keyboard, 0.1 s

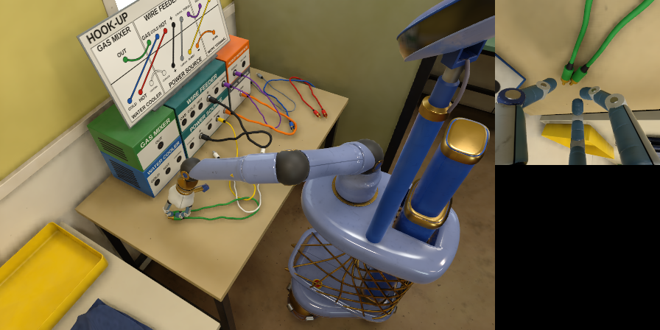R -301 1051 676, -40 92 -1, 3 0 -100, 29, tips 0 -43 147, 11 6 147, -10 6 147. Base. Camera 1911, -3 76 64, 100 4 0

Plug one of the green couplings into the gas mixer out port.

> a3 f6 w6 i1 q2 l6
